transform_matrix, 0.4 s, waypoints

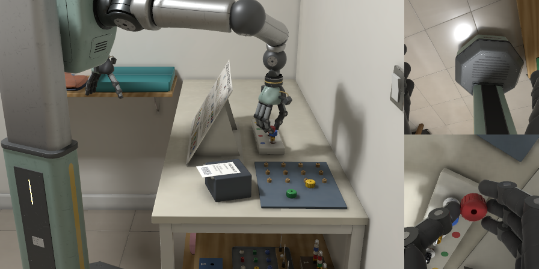R 368 -581 110, 0 0 -100, -84 55 0, 26, tips 0 -21 145, 23 16 146, 0 23 147, -23 17 146. L 454 171 112, 0 0 -100, 0 -100 0, 126, tips 0 76 145, 23 -74 147, 0 -74 147, -23 -74 147. Base. Camera -1171 -1075 721, 83 41 -37, 44 -90 -1
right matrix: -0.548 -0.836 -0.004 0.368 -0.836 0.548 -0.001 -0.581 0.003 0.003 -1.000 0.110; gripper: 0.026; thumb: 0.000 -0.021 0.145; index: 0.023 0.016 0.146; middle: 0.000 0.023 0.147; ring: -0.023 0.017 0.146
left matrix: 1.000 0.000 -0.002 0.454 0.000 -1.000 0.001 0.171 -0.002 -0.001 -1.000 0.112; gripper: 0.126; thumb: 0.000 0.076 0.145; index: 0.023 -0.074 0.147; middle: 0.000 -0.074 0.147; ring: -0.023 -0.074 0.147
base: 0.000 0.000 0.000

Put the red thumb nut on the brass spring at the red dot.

right matrix: -0.282 -0.960 -0.002 0.379 -0.960 0.282 0.002 -0.577 -0.002 0.003 -1.000 0.111; gripper: 0.011; thumb: 0.000 -0.018 0.144; middle: 0.000 0.018 0.146
left matrix: 1.000 0.000 -0.002 0.454 0.000 -1.000 0.000 0.170 -0.002 0.000 -1.000 0.112
